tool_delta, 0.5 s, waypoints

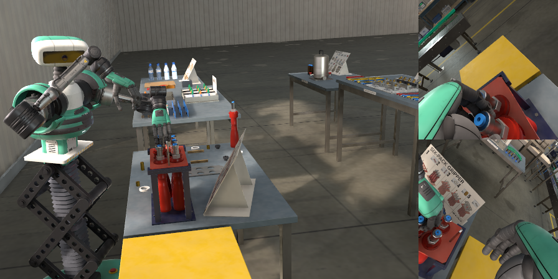R -321 308 1550, 0 100 -1, 100 0 7, 38, tips 15 20 125, 21 73 126, 4 73 126, -12 74 122, -28 76 109. L -241 497 1708, -1 100 0, -13 0 99, 20, tips 15 -30 124, 21 -66 125, 4 -64 125, -13 -61 122, -28 -62 110. Base. Camera 799, -2 28 96, 100 5 0

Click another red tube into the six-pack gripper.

R500500500500500500501t500500500m500500500r500500500l500500500 L501500507500500500485t502477492i499514496m500506498r500500500 B500500500
